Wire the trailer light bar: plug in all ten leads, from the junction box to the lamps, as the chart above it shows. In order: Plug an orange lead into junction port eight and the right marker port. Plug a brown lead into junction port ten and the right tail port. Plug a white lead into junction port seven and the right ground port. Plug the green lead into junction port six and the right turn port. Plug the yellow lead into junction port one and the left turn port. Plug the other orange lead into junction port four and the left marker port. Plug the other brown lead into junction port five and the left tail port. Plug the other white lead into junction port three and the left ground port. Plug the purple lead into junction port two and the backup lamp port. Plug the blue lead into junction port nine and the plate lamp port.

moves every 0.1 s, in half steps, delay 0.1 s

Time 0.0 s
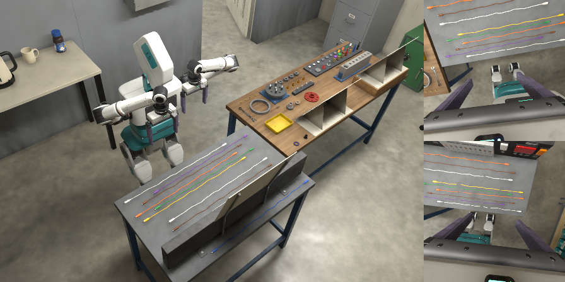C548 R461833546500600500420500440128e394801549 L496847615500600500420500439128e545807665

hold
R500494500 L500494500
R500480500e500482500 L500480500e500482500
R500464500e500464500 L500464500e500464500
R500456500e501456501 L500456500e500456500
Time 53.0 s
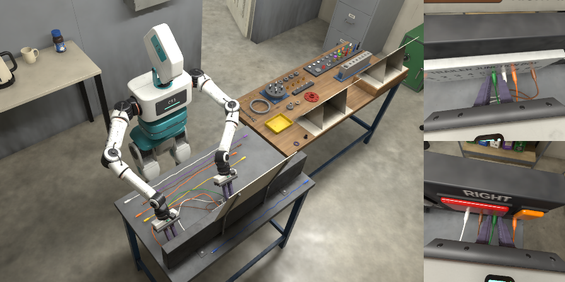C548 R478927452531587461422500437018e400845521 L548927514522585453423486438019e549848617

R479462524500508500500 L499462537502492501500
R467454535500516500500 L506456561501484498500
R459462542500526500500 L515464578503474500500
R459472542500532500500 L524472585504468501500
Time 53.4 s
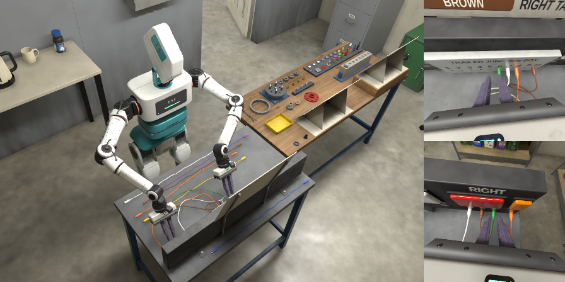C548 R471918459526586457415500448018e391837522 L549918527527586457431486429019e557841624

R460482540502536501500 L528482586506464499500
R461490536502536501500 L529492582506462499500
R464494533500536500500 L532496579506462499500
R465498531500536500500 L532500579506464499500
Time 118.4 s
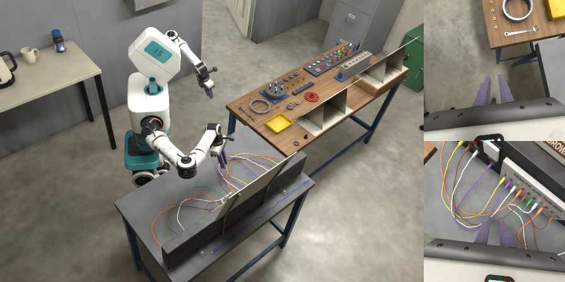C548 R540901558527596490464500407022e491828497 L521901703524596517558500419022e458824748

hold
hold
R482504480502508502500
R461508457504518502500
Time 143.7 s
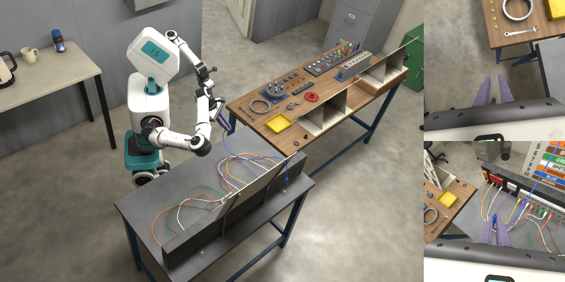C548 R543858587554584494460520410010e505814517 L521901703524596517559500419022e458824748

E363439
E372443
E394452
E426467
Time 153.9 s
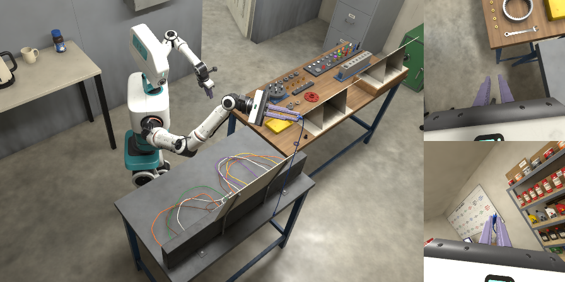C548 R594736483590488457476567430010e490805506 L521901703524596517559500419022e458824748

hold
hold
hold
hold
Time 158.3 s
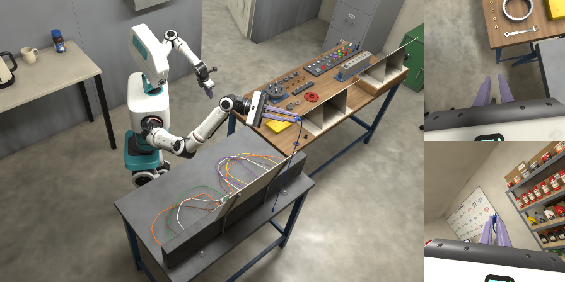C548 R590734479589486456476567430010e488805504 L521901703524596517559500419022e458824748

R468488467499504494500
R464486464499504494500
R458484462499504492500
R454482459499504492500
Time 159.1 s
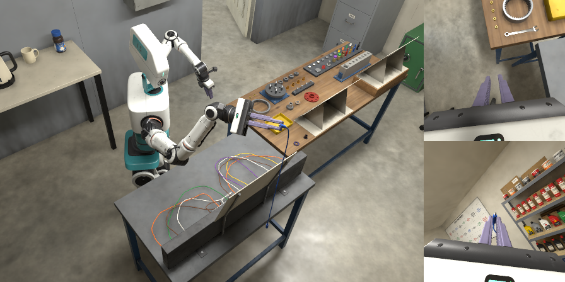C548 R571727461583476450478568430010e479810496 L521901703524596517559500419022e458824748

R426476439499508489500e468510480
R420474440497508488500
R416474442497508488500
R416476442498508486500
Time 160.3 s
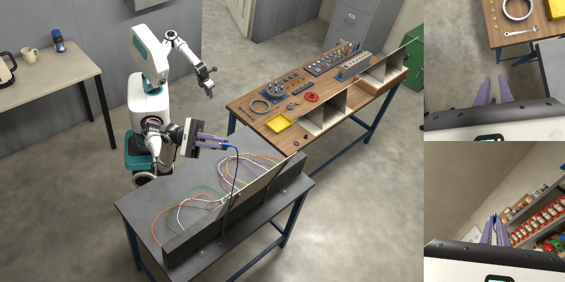C548 R519712426565452441485569429010e465815488 L521901703524596517559500419022e458824748

R447486474498504493500
R453488476498506493500
R458490479498504493500
R464492482499502494500
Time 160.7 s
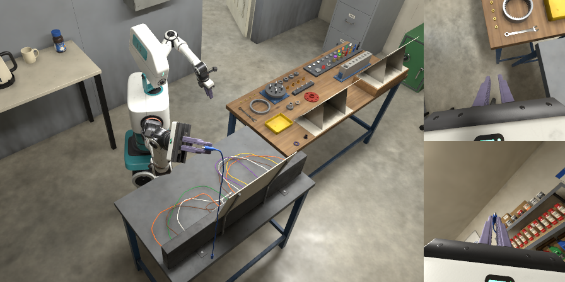C548 R508709420561448440487568428010e463814488 L521901703524596517559500419022e458824748

R470492484499502494500
R474492487498502496500
R477494490498502496500
R481496492500502497500
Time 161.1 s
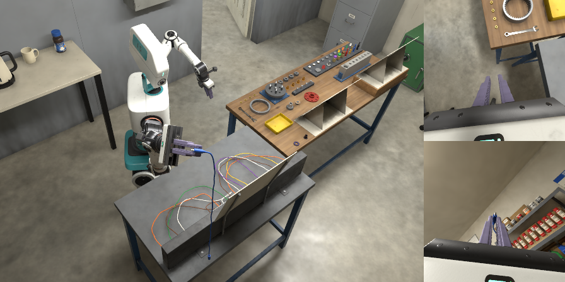C548 R501708417558446439488568428010e462813488 L521901703524596517559500419022e458824748

hold
hold
hold
hold
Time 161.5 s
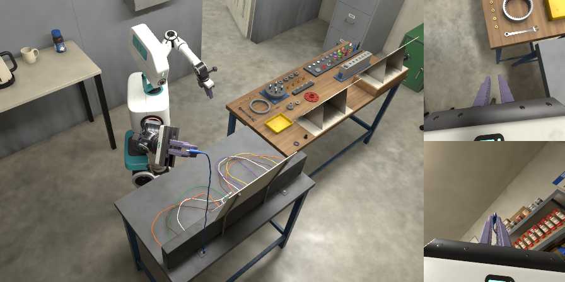C548 R499708416557445439488568428010e462813488 L521901703524596517559500419022e458824748

hold
hold
hold
hold
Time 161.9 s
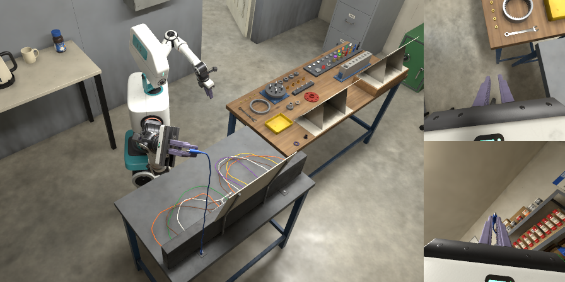C548 R499708416557445439488568428010e462813488 L521901703524596517559500419022e458824748

R493498505498500499500
R489496511
R486496517497498498500
R483494522495498496500e507510498
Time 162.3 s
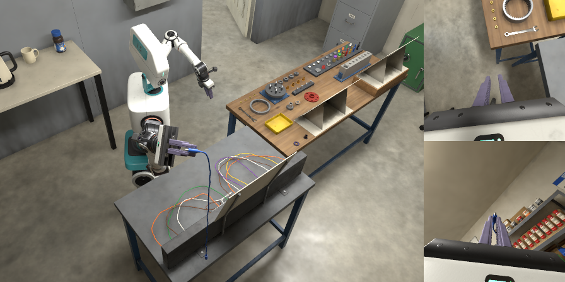C548 R498707418557444440488567427010e461815487 L521901703524596517559500419022e458824748

R479494527494498498500e507510498
R475492531494498498500e502510497
R469492537494496495500
R468490544492496497500
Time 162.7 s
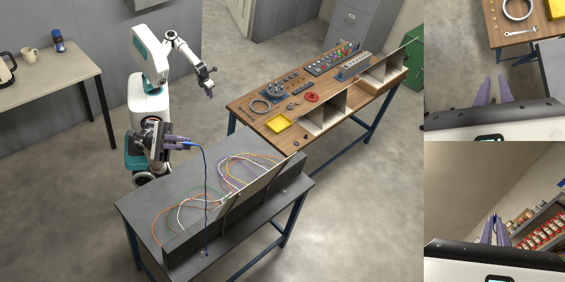C548 R493706424557440443491564424010e462817486 L521901703524595517559500419022e458824748

R468488551492496497500
R467488558491494495500
R467488565491492495500
R469488572490492497500
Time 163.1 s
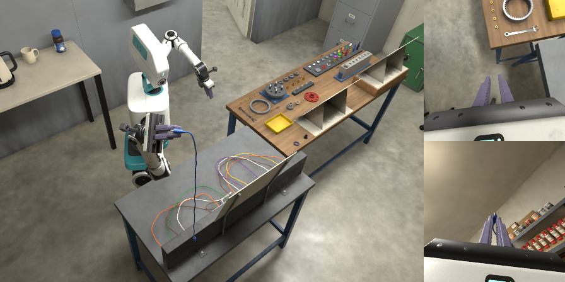C548 R485704436557435449496560420010e461820485 L521901703524596517559500419022e458824748

R471488582490492497500
R480488591490488497500
R493488599491486498500
R507490605492484501500
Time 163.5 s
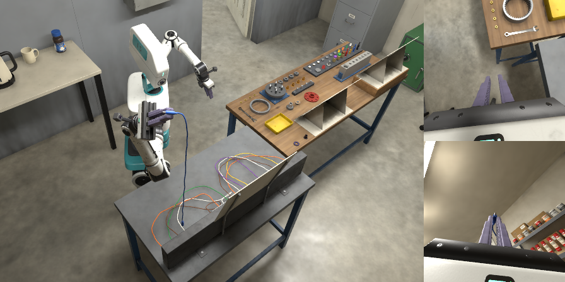C548 R480701455558430458504554416010e461820485 L521901703524596517559500419022e458824748

R526494607495482503500
R540498605495482506500
R551502601497482508500
R556504597498480509500
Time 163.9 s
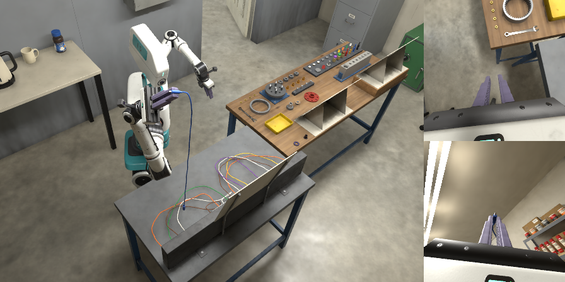C548 R486700478565431469513551415010e464818487 L521901703524595517559500419022e458824748

R561508594499482512500
R565512592497482513500
R569514590497482513500
R573516585497484513500
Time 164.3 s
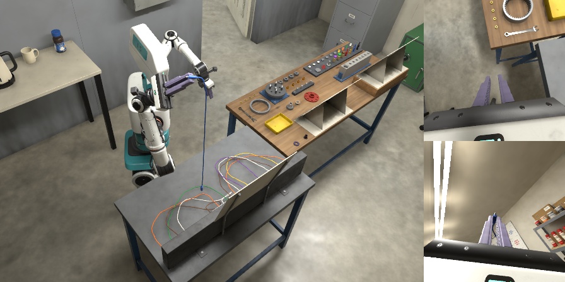C548 R500702499575437479521552417010e468814489 L521901703524595517559500419022e458824748

R577520581497484513500
R578522576497484513500
R576526578496486515500
R574528581496488515500
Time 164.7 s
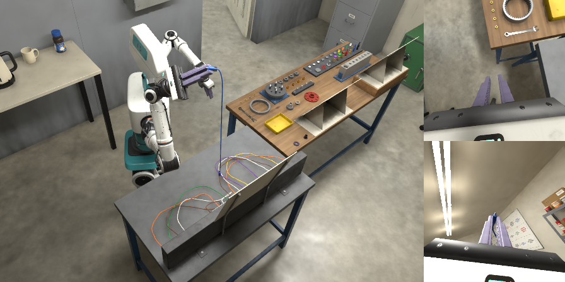C548 R516707517582444490525552419010e473811493 L521901703524595517559500419022e458824748

R569530584496488515500
R564532586494488513500
R562534587494490513500
R558536589494492513500e524484521
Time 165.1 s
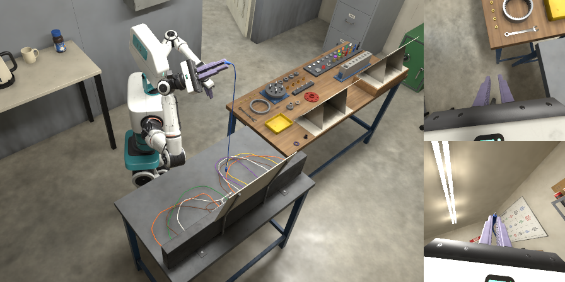C548 R532714536589454499527552419010e480808497 L521901703524595517559500419022e458824748

R552538592493492512500e517480521
R548538591493492512500e520482523
R545538591493492512500e525480530
R544542593491492511500
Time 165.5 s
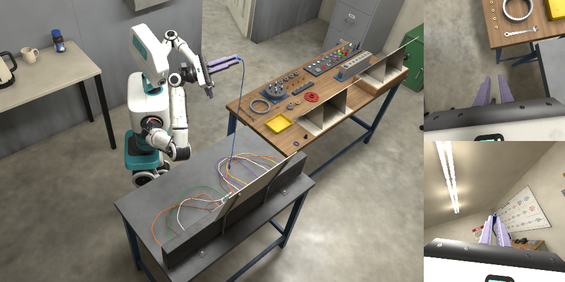C548 R543722556592462506526551418010e485804503 L521901703524595517559500419022e458824748

R540546595491492511500
R536548594491492511500
R531550593492492514500
R528552591492490514500
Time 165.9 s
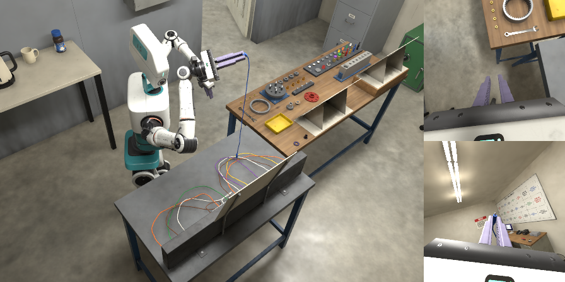C548 R552733577595471514527548416010e492800512 L521901703524595517559500419022e458824748

R523554587492490514500
R521554580490490513500
R516550574491490511500
R514546570493492512500
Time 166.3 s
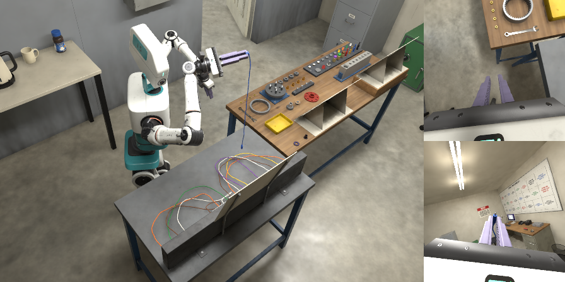C548 R557745596596482522528545415010e497798519 L521901703524595517559500419022e458824748

R511544564493492512500
R508542557494492511500
R509538550494492508500
R507534546494494508500
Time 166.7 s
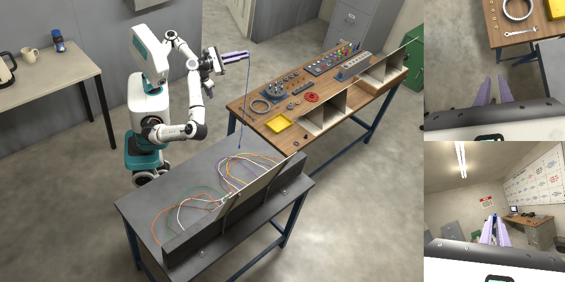C548 R559754610595491529529543415010e501798526 L521901703524595517559500419022e458824748

R503530541495494509500
R503528535497494508500
R503524528496496505500
R504520524498496503500
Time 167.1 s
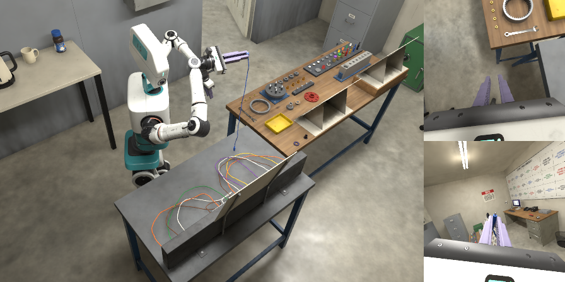C548 R560761618594498533531542414010e503797530 L521901703524595517559500419022e458824748

R502514520498496503500
R500510516498498503500
R498506509
hold
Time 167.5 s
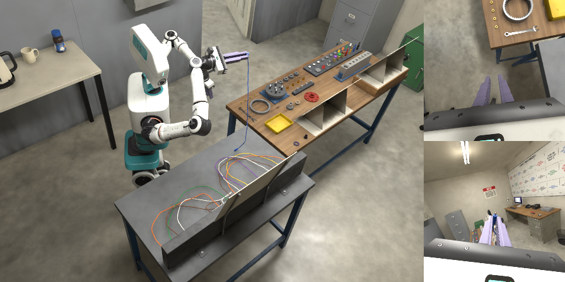C548 R560764622594501535531541414010e504797532 L521901703524596517559500419022e458824748

hold
hold
hold
hold
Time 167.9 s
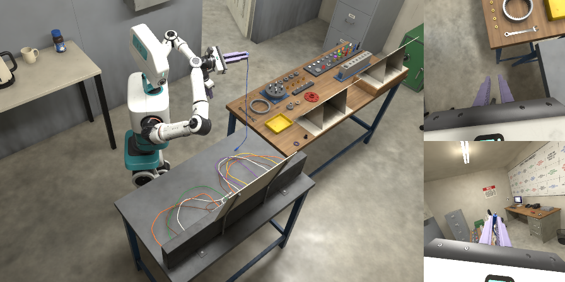C548 R560764622594501535531541414010e504797532 L521901703524596517559500419022e458824748

E511504
E534515
E567530
E599544
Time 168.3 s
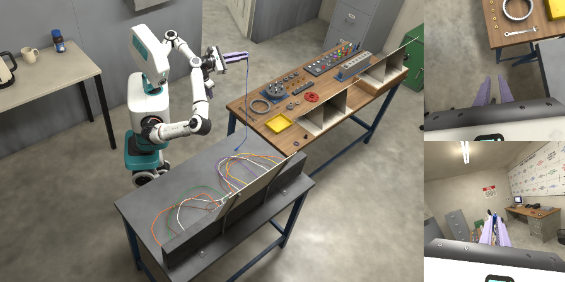C548 R560764622594501535531541414010e504797532 L521901703524596517559500419022e458824748

E623555
E636561
E635560
E621554
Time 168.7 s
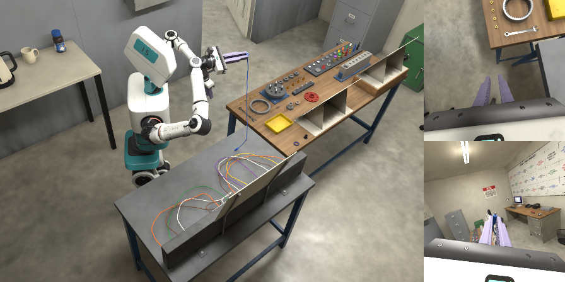C548 R560764622594501535531541414010e504797532 L521901703524596517559500419022e458824748

E594542
E559527
hold
hold
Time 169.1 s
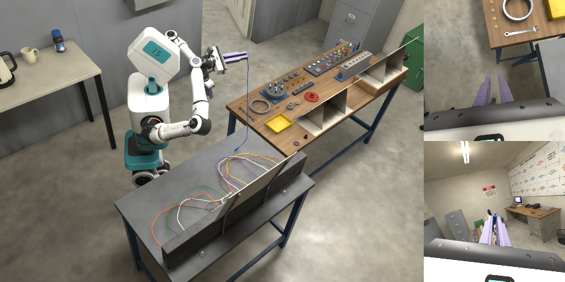C548 R560764622594501535531541414010e504797532 L521901703524596517559500419022e458824748

hold
hold
hold
hold
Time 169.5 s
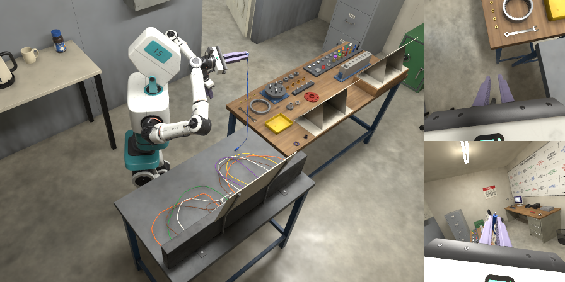C548 R560764622594501535531541414010e504797532 L521901703524596517559500419022e458824748

R497524492497502506500
R492552483494502513500
R489572474493504521500
R486586470491506525500
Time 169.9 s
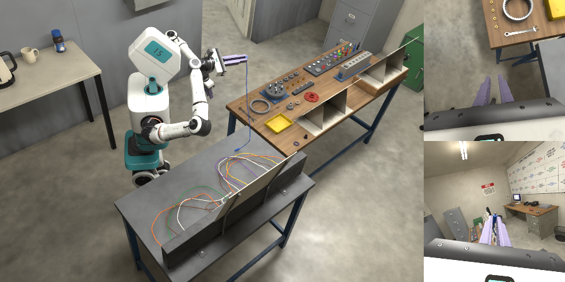C548 R559772620594508533528541413010e504799529 L521901703524596517559500419022e458824748

R484596468491508527500
R484600466490508529500
R484600464490510531500
R484600464492512531500
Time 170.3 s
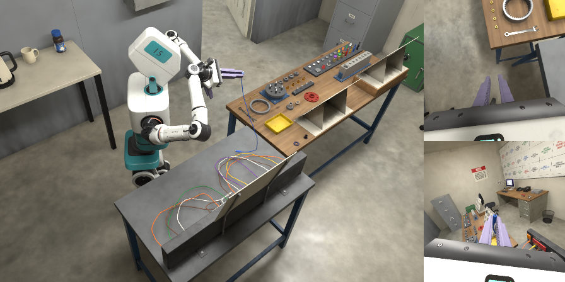C548 R555793612592529527515539409010e504802525 L521901703524596517559500419022e458824748

R484600464492512531500e500512486
R482600464494512532500
R481598461494514530500
R483598462494514530500
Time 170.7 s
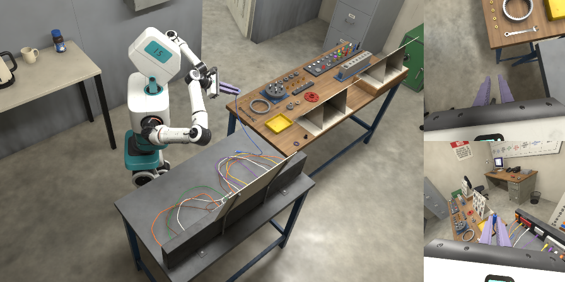C548 R552815604585551517497535407010e505806522 L521901703524596517559500419022e457824748

R483598462494514532500
R483598462496516532500e494506485
R483594462496518530500e492504483
R480588463497516528500e501518488
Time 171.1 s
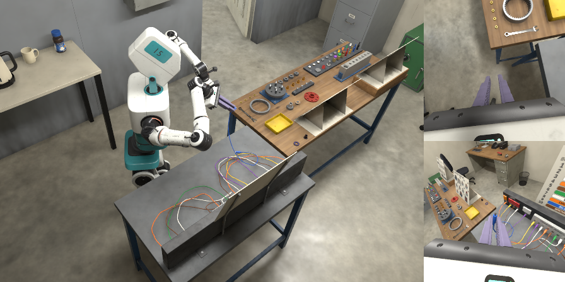C548 R548837596572569505479529407010e504809519 L521901703524596517559500419022e458824748

R484580468497514526500e505524491
R487568472497514522500
R489554476498512518500
R490542483500508514500
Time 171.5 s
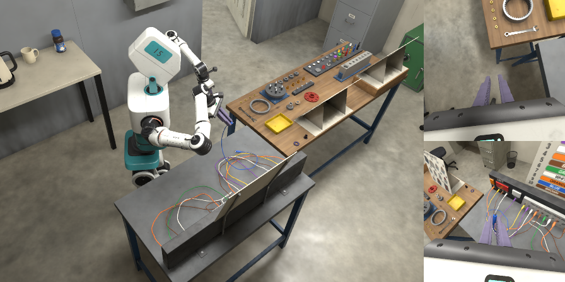C548 R544854589559581496464522409010e506814517 L521901703524596517559500419022e457824748

R495522489
R498506498500502502500
hold
hold
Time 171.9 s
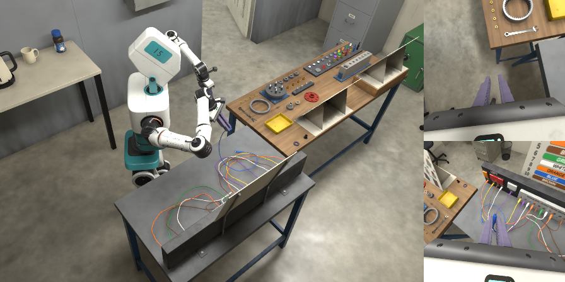C548 R543858587554584495460520411010e506816517 L521901703524595517559500419022e457824748

hold
hold
hold
hold
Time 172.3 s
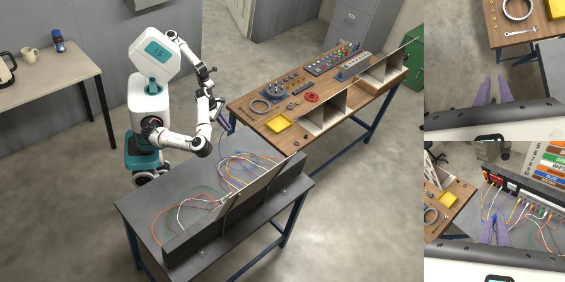C548 R543858587554584495460520411010e506816517 L521901703524596517559500419022e458824748

B500500497
B499500490
B499500480
R500500498 B498500471
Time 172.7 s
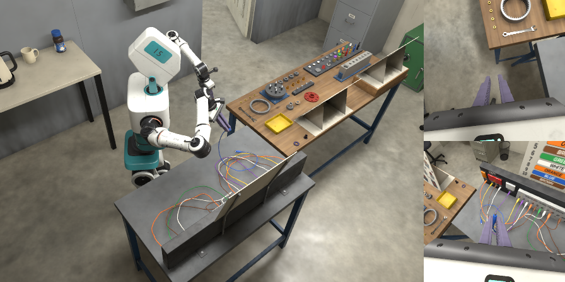C548 R542858583554584493457520412010e502816514 L524901700525596516556500417022e461824747

B497500462
R500500498 L500500498 B497500454
R498500498 B497500447
L502500498 B496500440
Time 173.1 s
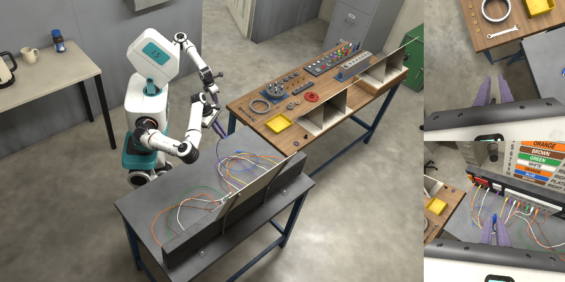C548 R535858567553584485446520419010e486816504 L533901685527596513544500410022e478824741

B495500434
B495501429
B495501426
R500500500 B495500423
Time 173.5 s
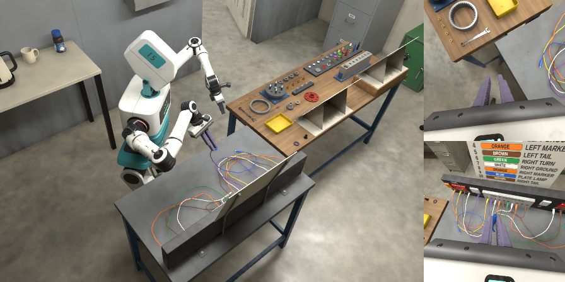C548 R520858545548584475429520432010e458816494 L543901660529596507524500403022e502824726

B495500421
B495500421
B494501422
L500500500 B494501423
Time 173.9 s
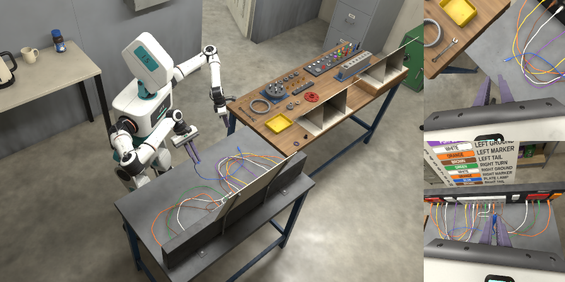C548 R497858523541584464415520451010e425816489 L548901630529596500499500400022e523824704

B495500426
B496500430
B496500435
B496500441
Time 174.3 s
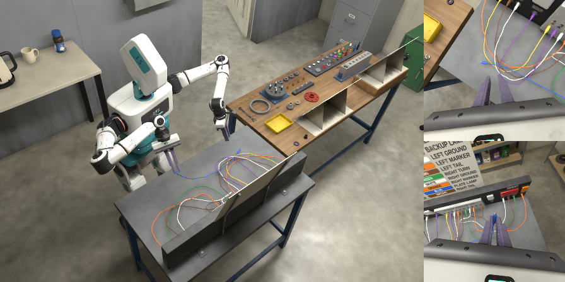C548 R473858510532584456406520471010e395816492 L546901603529596493478500403022e538824681

B496500448
B497501455
L501500501 B498501463
B498500472
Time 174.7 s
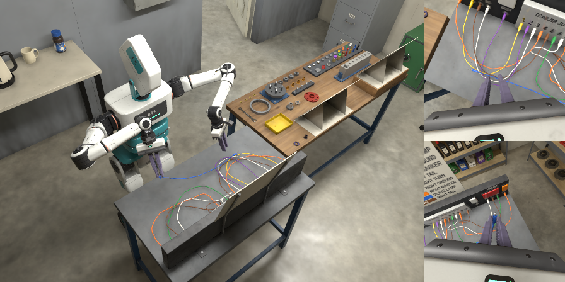C548 R456858504525584451403520485010e376816498 L541901586528596489464500407022e545824664

R502500501 B499499482
L499500502 B499500491
R503500500 L500500503
hold
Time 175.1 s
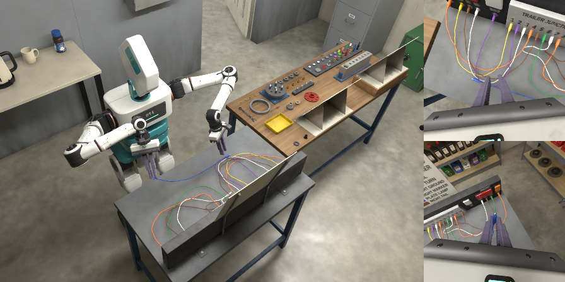C548 R451858503523584451403520488010e372816500 L540901582527596488461500408022e546824660

hold
hold
R493514502506506499500
R487530507512512497500
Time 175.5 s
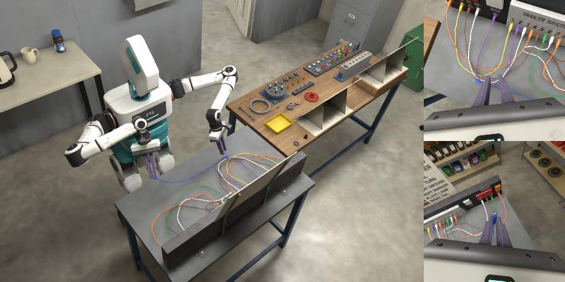C548 R451859504523584451403520490010e372816500 L540901582527595488461500408022e546824661

R480540510518518496500
R476546512522522497500
R476552512524522496500
R476554512524522496500
